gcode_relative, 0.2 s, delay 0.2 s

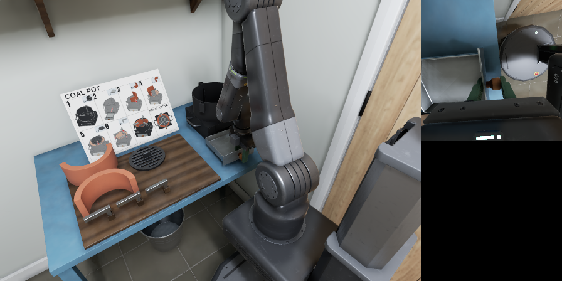R 339 -117 812, 0 1 -100, -99 13 0, 36. Base. Camera -175 407 1473, 63 -46 -62, -61 -79 -3

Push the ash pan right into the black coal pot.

G91 G1 X5.4 Y-19.3 Z-6.1 A0.1 B0.4 C-0.6 S26.5
